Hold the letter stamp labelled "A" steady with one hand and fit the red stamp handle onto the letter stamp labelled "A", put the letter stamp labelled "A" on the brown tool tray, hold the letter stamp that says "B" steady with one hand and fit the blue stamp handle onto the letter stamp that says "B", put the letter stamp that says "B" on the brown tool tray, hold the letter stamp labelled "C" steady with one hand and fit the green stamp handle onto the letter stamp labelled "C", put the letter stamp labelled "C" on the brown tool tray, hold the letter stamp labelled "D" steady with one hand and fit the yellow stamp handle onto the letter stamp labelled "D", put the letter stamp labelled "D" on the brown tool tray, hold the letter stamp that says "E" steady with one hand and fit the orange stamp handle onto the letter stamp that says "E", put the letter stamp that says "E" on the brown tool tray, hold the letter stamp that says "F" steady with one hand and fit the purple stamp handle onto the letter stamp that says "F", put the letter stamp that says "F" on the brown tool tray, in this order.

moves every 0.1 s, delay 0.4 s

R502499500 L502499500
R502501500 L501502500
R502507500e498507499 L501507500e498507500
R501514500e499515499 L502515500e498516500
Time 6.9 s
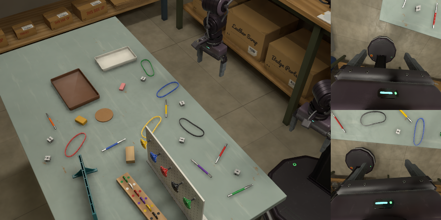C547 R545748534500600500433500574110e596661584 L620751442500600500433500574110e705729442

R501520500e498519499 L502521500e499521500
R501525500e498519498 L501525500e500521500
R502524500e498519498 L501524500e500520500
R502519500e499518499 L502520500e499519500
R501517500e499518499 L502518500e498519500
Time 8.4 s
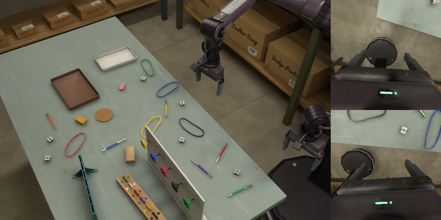C547 R545776534500600500433500574110e596686583 L620778442500600500433500574110e705755442

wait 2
R501499499
R501499498499499500500
R502499497
R502499495499498500500
R501499493498497500500
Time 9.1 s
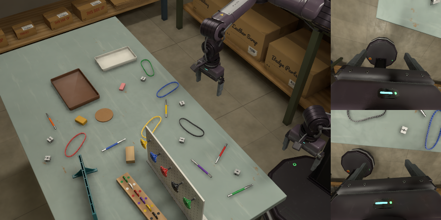C547 R545776534500600500433500574110e596688584 L620778442500600500433500574110e704757441

R501499492497497500500
R501498492497497500500
R501498490497496500500e497500496
R501498489497496499500e496500495
R501497489496495499500e496499496
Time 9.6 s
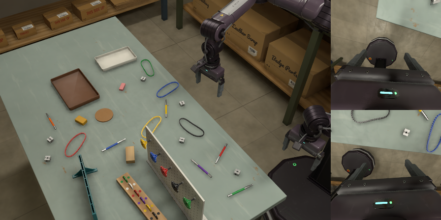C547 R545776531500600498431502572110e595687583 L620778442500600500433500574110e704757442

R501497488496495500500e497499497 Le498498500
R501497487496495500500
R500495487495494500500
R501496488495494500500
R500495487495494501500
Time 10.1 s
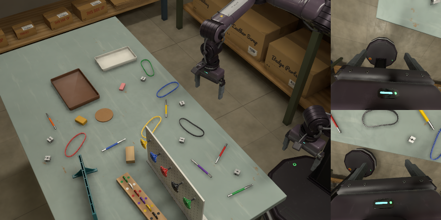C547 R545775525502600491425508565110e594688582 L620778442500600500433500574110e704757441

R500494487495493501500
R500493488495493501500
R499493488495493501500
R499492489494493501500
R499492490494493501500
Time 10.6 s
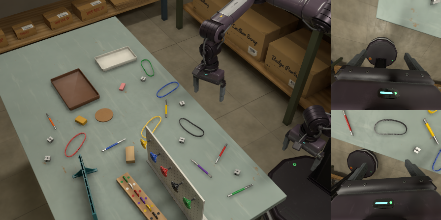C547 R544773518503599483418512556110e593686581 L620778442500600500433500574110e704757441

R498491490494493502500
R498490491494493502500e498492498
R498490492494493502500e498490498 Le499499500
R498490493494493502500e501502501
R500491494494494502500e502508501
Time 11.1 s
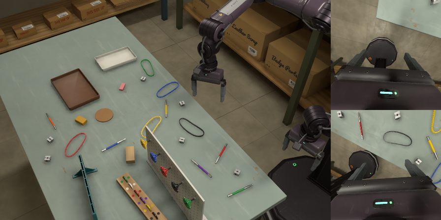C547 R543770512505596473411516543110e592685580 L620778442500600500433500574110e704757441

R498489494494494503500e502506501
R498489496494494503500e500479500 Le497500500
R499490497494494502500e501495501
R499489495492493503500e502498502
R498488496492493503500e502476501 Le497500500
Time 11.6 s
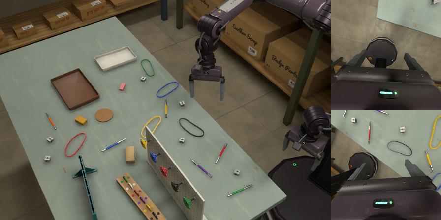C547 R541765507505593463406517529110e593686581 L620778442500600500433500574110e704757441

R498489497493494503500e501475501 Le497500500
R500491497493495503500e503476503 Le498499500
R501491498492496504500e506508504
R501492499492496504500e507519504
R501492497493496503500e504535498
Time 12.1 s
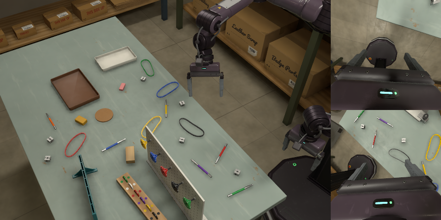C547 R540760505506588453402515516110e594686582 L620778442500600500433500574110e704757441

R501492496493495503500e502552490
R502491493491494503500
R504491490491493503500
R503493494493495503500
R503493498494497502500
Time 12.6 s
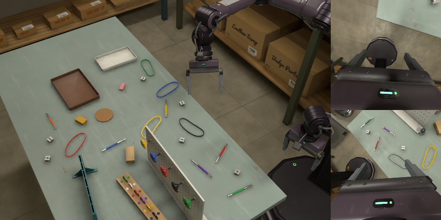C547 R539756505505582444401511507110e597693584 L620778442500600500433500574110e705757442

R503493498494497502500
R502494497495497502500
R502496497495497502500
R503496497495497502500
R503496497496498502500
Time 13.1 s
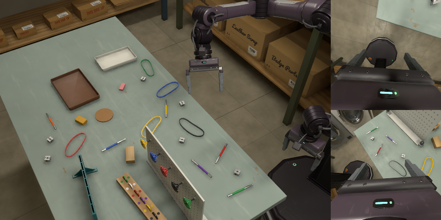C547 R539753502507574433400507496110e600706582 L620778442500600500433500574110e705757442

R503496497496498501500
R503496497497498501500
R502497498498499501500
R502498498498499501500
R502498499498499501500
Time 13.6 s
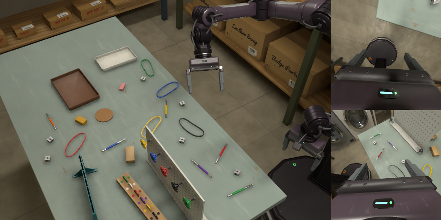C547 R539751501508568427400502491110e601708582 L620778442500600500433500574110e705757442

hold
hold
hold
hold
R503498500
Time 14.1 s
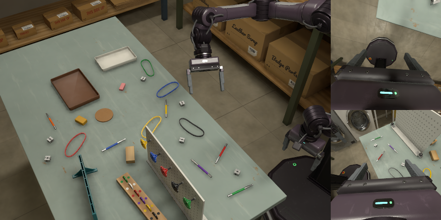C547 R540750500510565424401500488110e601709582 L620778442500600500433500574110e705757442

R504498499
hold
hold
R502498500
hold
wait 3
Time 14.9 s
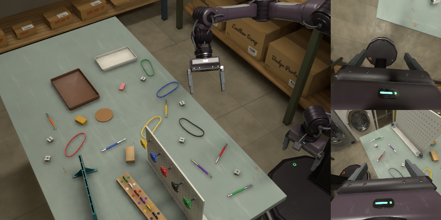C547 R540749500509564424401500488110e601710582 L620778442500600500433500574110e705757442

R504503495498504500500e506506502 L499494493497500504500
R507508488497508501500e515513505 L495487485492500509500
R510514480495513501500e525524505 L491477474486500515500
R512518473493517501500e534536500 L488469464482500521500
R513520470492520501500e541543494 L485462457478500524500
R512519471492520501500e541540490 L483458454477500526500
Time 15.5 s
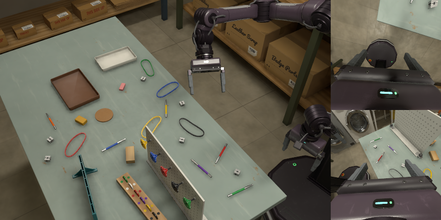C547 R541751497505563422400500494110e605713583 L619775439494600494433500574110e706757438

R509515478493515501500e533529490 L484459456478500525500
R507509486495510501500 L486463462480500523500
R504504494498505500500 L490472473485500517500
L495481482490500511500
L498490492
